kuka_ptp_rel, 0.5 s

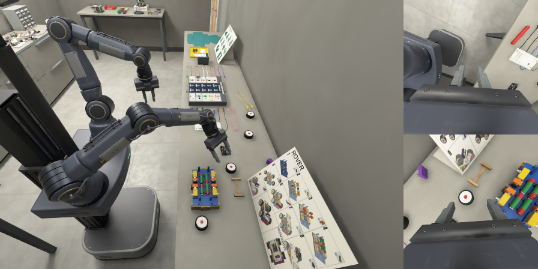R joints -36 76 -14 49 -44 62 -79, 668 18 111, 45 -40 -80, -74 -66 -9, 77. L joints 8 -12 8 120 -19 73 -65, 289 275 273, 0 0 -100, 95 32 0, 30. Torso joints 524. Base. Camera 488 -560 853, 7 70 -71, 100 -6 4

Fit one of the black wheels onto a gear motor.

R: PTP_REL {A1 -0.37, A2 9.42, A3 -2.81, A4 -6.81, A5 -4.51, A6 -0.75, A7 -1.91}
L: PTP_REL {A1 -0.02, A2 -0.04, A3 0.04, A4 0.04, A5 0.00, A6 0.01, A7 0.06}
